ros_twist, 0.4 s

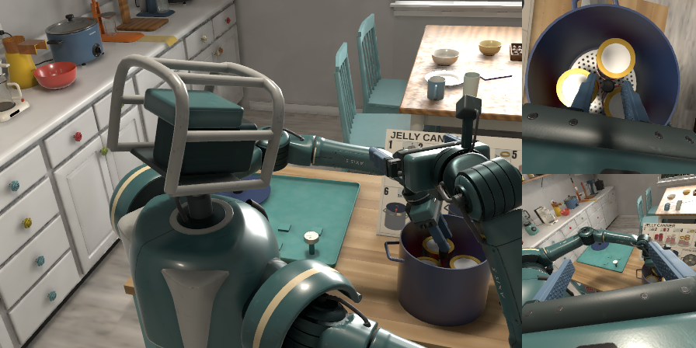R 291 -205 1453, 45 86 -24, 89 -46 1, 110. L 611 -72 1041, 24 -42 -88, -87 -49 0, 38. Base. Camera -344 -677 1876, 51 69 -51, 78 -63 -8

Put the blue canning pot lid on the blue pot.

right_twist: {linear: {x: 0.000, y: 0.000, z: 0.000}, angular: {x: 0.00, y: 0.00, z: 0.00}}
right_gripper: {position: 0.110}
left_twist: {linear: {x: -0.028, y: 0.154, z: 0.075}, angular: {x: -0.05, y: -0.05, z: 0.22}}
left_gripper: {position: 0.038}
cmd_vel: {linear: {x: 0.000, y: 0.000}, angular: {z: 0.000}}
